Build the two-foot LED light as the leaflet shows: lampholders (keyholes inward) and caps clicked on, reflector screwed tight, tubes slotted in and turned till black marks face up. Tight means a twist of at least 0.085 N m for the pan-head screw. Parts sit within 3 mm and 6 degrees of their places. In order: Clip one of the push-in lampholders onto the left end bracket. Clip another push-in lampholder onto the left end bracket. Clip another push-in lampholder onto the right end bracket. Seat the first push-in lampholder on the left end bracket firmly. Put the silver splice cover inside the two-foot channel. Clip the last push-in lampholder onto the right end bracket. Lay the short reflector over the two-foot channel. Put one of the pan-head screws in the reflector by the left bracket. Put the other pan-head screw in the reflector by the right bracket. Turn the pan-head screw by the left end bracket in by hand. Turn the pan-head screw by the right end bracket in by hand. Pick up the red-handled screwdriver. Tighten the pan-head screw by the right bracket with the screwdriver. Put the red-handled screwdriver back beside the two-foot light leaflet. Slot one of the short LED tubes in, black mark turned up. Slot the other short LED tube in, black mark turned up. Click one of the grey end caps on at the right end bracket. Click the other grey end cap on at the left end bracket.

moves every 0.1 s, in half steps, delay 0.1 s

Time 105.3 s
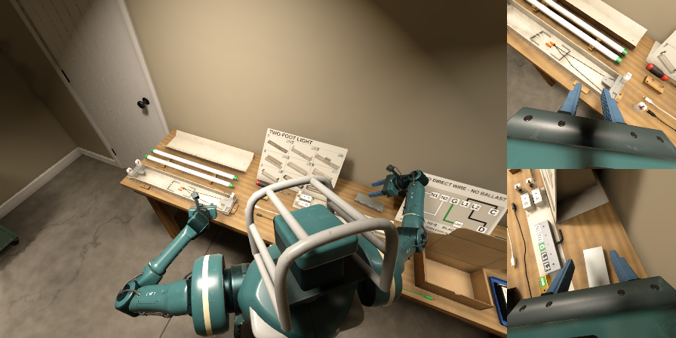C550 R651740419450581531553500585066e643699336 L448728389494566574600500508037e407707289

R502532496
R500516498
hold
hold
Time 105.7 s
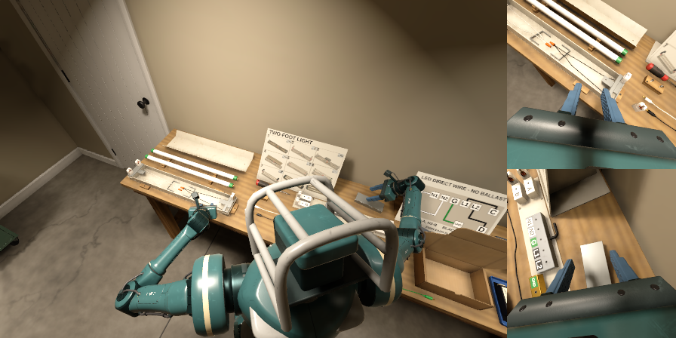C550 R652746418450581531553500585066e642700336 L448728389494566574600500508037e407707289

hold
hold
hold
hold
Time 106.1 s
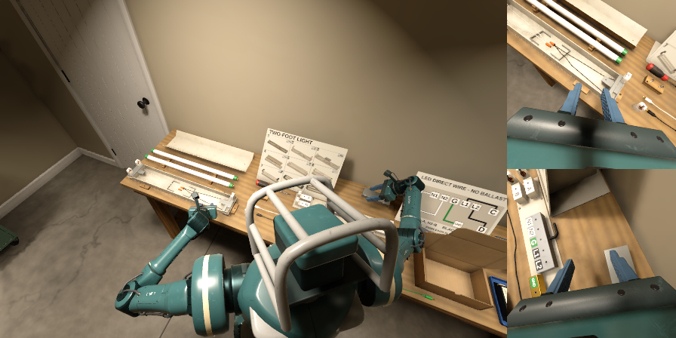C550 R652746418450581531553500585066e642700336 L448728389494566574600500508037e407707289

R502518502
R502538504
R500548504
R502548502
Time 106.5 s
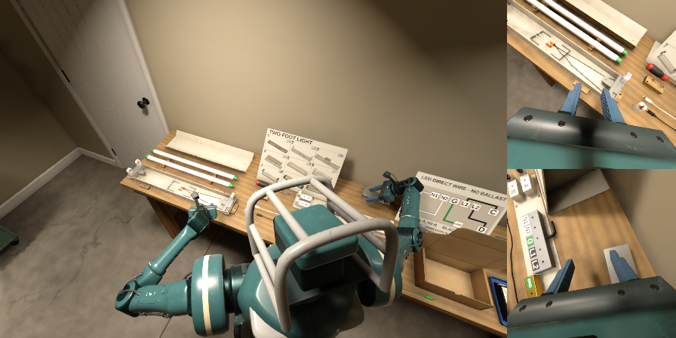C550 R652751419450581531553500585066e640701338 L448728389494566574600500508037e407707289

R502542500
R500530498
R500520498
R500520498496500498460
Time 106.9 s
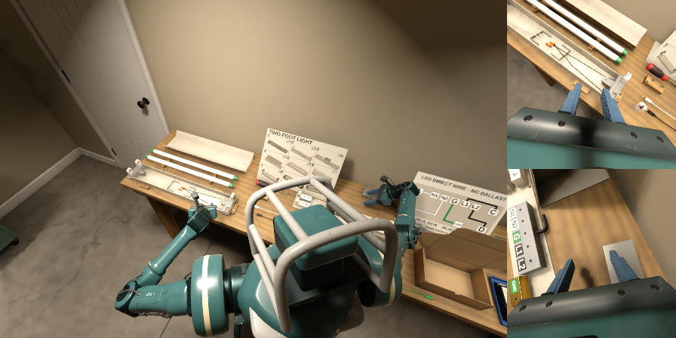C550 R652756419450580533553498585065e639701340 L447728388494566575600500508037e407707289

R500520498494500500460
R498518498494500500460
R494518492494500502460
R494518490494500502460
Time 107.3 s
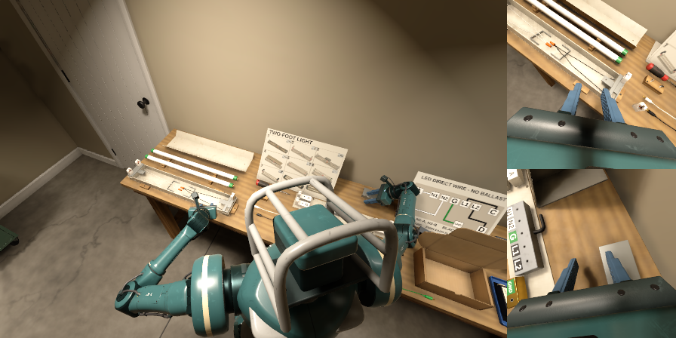C550 R653756420451580533553497585042e639701340 L447729389494566575600500508037e407707289

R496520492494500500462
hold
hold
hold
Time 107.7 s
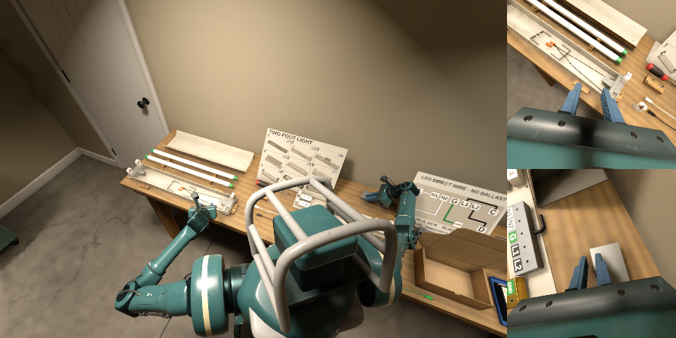C550 R653756420451580534553497584007e639701340 L447728389494566575600500508037e407707289

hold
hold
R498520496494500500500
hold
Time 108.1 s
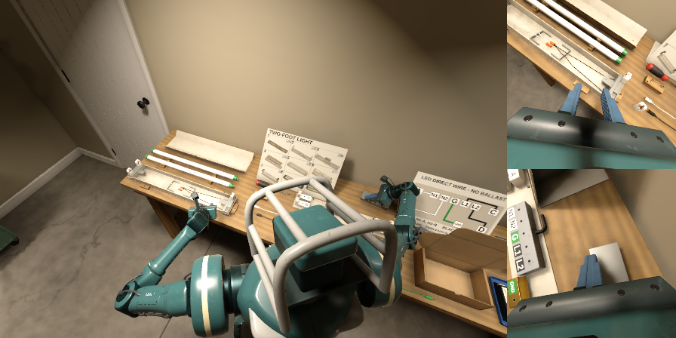C550 R652756420450580533553498585000e639701340 L447728389494566575600500508037e407707289

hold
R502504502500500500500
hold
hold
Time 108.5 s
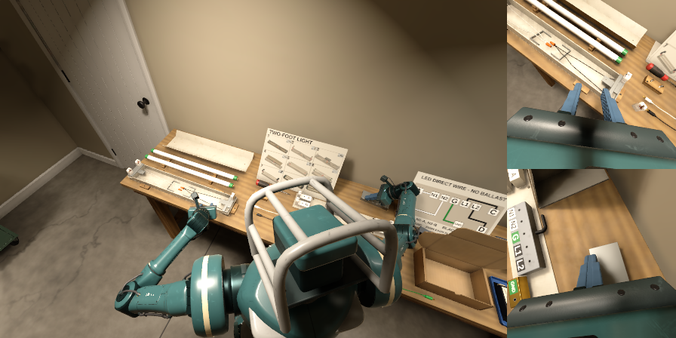C550 R652756420450580533553499585000e639700340 L447728389494566574600500508037e407707289

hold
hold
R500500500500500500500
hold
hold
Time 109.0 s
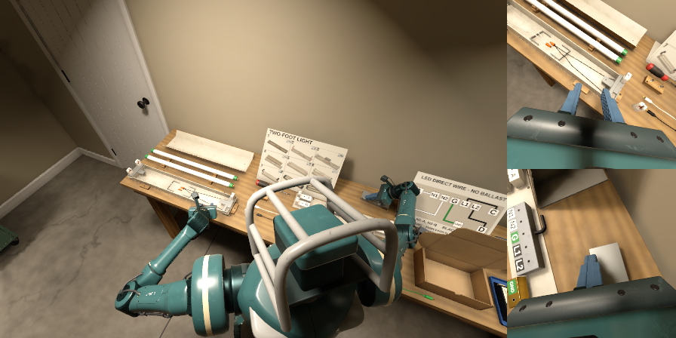C550 R653756420450580533553498584000e639700340 L448728389494566575600500508037e407707289

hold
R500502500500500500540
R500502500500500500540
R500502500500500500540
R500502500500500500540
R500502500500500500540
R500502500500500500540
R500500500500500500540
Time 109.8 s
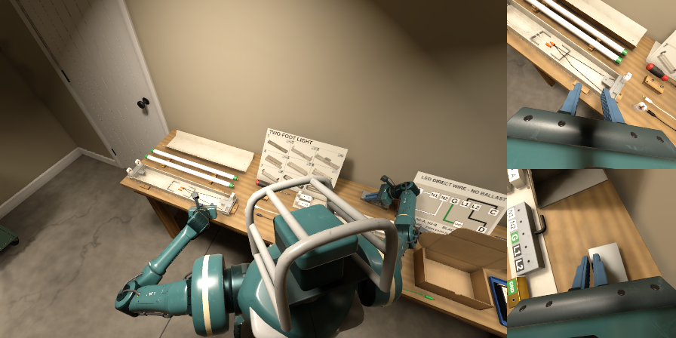C550 R653756420450580533553498584017e639700340 L448728389494566574600500508037e407707289

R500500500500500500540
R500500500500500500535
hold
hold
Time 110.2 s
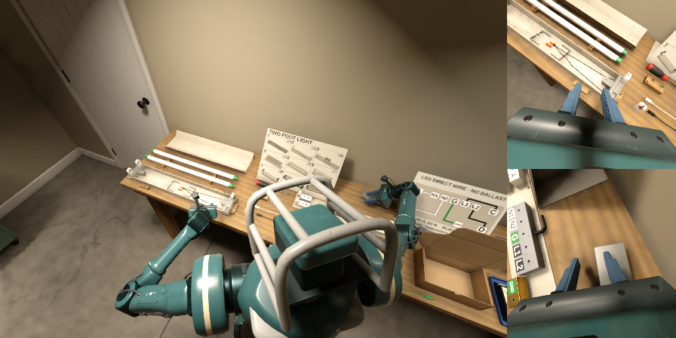C550 R652756420450580533553498585053e639701340 L448728389494566574600500508037e407707289

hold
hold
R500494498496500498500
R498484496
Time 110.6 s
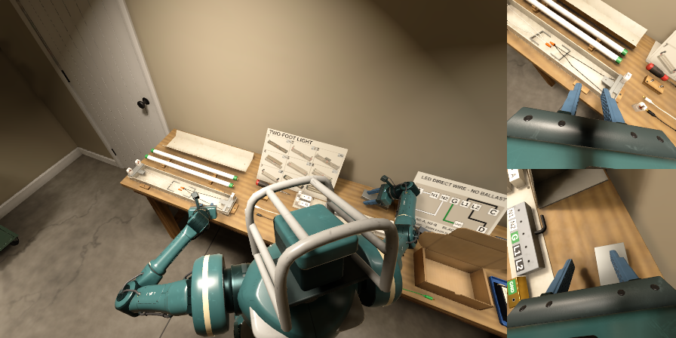C550 R652756420450580533553499584066e639700340 L448728389494566574600500508037e407707289

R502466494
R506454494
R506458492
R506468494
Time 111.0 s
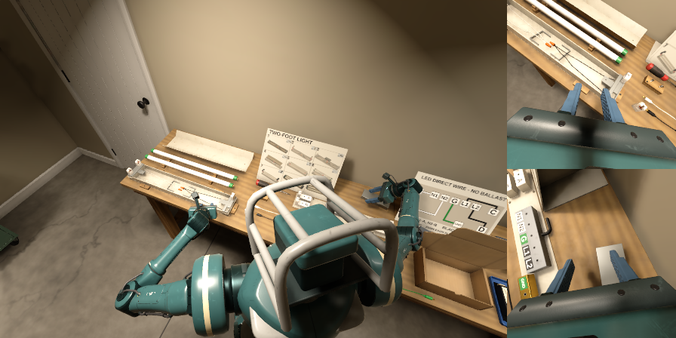C550 R653749419451581532553499585066e642699336 L448728389494566574600500508037e407707289

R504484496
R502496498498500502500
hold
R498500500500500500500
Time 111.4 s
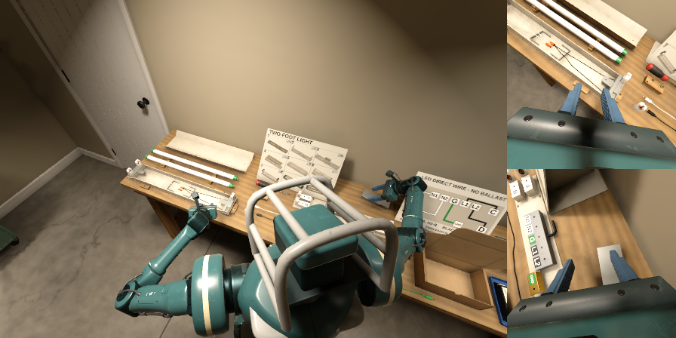C550 R654746418450581531554500584066e643698336 L448728389494566574600500508037e407707289

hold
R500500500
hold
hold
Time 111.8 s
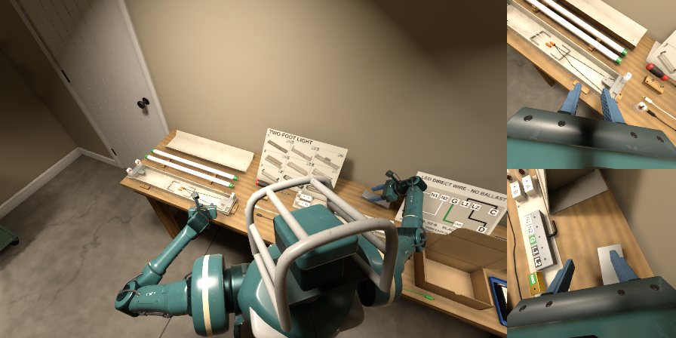C550 R654746418450581531553500584066e643699336 L448728389494566574600500508037e407707289

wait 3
R491484516494502492500
R483466533489502483500
R474452547485504475500
R470448551483504473500
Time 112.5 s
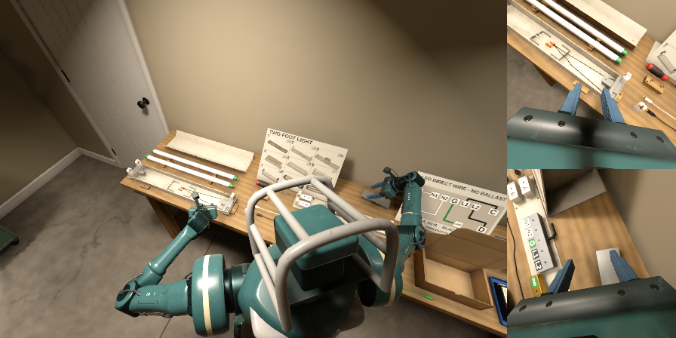C550 R651741422457586528554500584066e641695341 L448728389494566574600500508037e407707289

R474454543485504477500
R483468529489502483500
R491484514
R496494506
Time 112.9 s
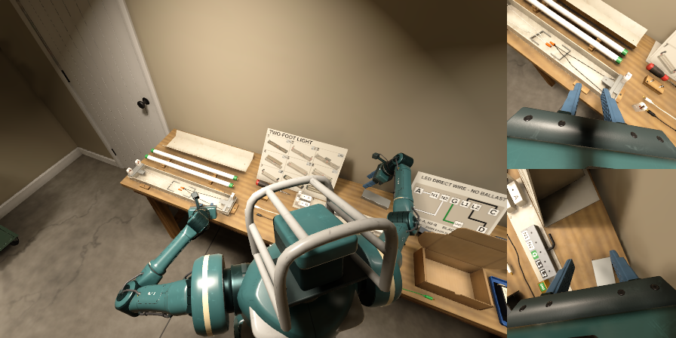C550 R646732430471594519556500583066e637690349 L448728389494566574600500508037e407707289

R500500500500500500500
R500500500
hold
B497495500
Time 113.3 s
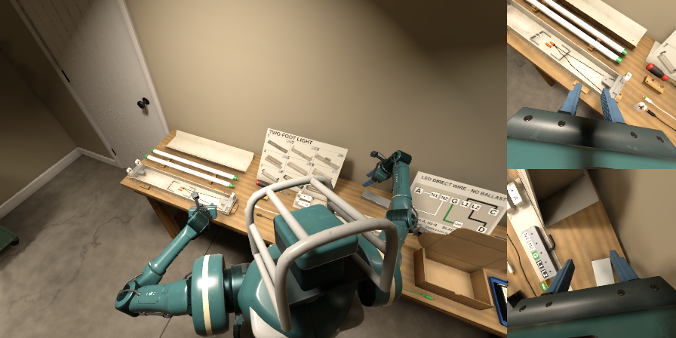C550 R646732431472594519556500583066e637690350 L448728389494566574600500508037e407707289

B492487501
B487478501
B484473501
B484474501
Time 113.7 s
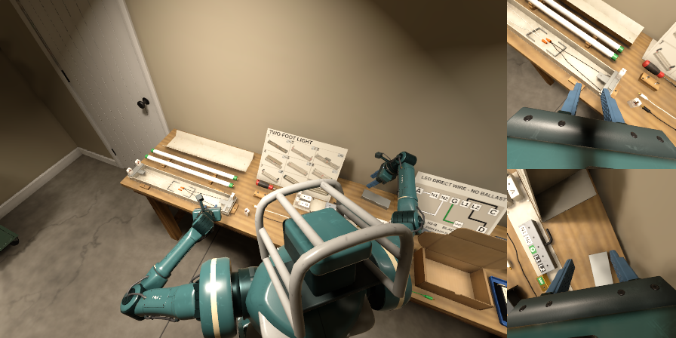C550 R654732427472594519556500583066e645690346 L456728385494566575600500508037e416707285

B487478502
B492486501
hold
R498500502
